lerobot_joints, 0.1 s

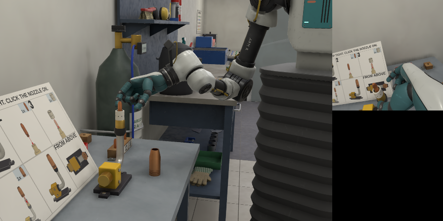R joints -10 20 118 -23 -62 113, 453 -383 1029, 77 12 -63, 16 -99 2, 33, tips 15 14 124, 16 79 126, 6 44 74, -10 40 66, -21 39 59. Torso joints 462. Base. Camera 1182 364 1256, -75 -62 -23, -64 77 2
{"j1.pos": -10.3, "j2.pos": 20.1, "j3.pos": 117.8, "j4.pos": -23.2, "j5.pos": -62.3, "j6.pos": 113.1, "grip.pos": 34, "thumb_x.pos": 15.1, "thumb_y.pos": 14.0, "thumb_z.pos": 124.4, "index_x.pos": 15.6, "index_y.pos": 79.3, "index_z.pos": 125.6, "middle_x.pos": 6.5, "middle_y.pos": 43.7, "middle_z.pos": 74.0, "ring_x.pos": -9.8, "ring_y.pos": 39.9, "ring_z.pos": 65.9, "little_x.pos": -21.2, "little_y.pos": 38.7, "little_z.pos": 59.4, "t1.pos": 462.4, "forward.pos": 0.0, "left.pos": 0.0, "turn_left.pos": 0.0}

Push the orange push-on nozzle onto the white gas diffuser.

{"j1.pos": -17.7, "j2.pos": 22.0, "j3.pos": 119.2, "j4.pos": -25.4, "j5.pos": -58.0, "j6.pos": 119.1, "grip.pos": 34, "thumb_x.pos": 15.1, "thumb_y.pos": 14.1, "thumb_z.pos": 124.4, "index_x.pos": 15.6, "index_y.pos": 79.5, "index_z.pos": 125.6, "middle_x.pos": 6.5, "middle_y.pos": 43.7, "middle_z.pos": 74.2, "ring_x.pos": -9.9, "ring_y.pos": 40.1, "ring_z.pos": 65.5, "little_x.pos": -20.9, "little_y.pos": 38.7, "little_z.pos": 59.4, "t1.pos": 462.4, "forward.pos": 0.0, "left.pos": -0.1, "turn_left.pos": 0.0}
